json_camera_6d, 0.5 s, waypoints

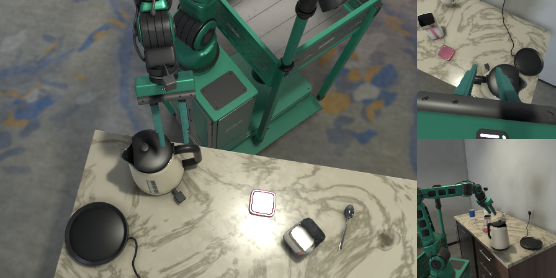R -84 0 962, 8 81 58, -99 13 -5, 46. Camera 1190, 0 -33 -94
{"arm": {"position": [-0.084, 0.000, 0.962], "rotation": [0.119, 0.573, -0.811, -0.990, 0.135, -0.050], "gripper": 0.046}}

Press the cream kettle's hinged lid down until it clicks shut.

{"arm": {"position": [-0.134, 0.017, 0.992], "rotation": [0.143, 0.568, -0.811, -0.985, 0.159, -0.062], "gripper": 0.046}}
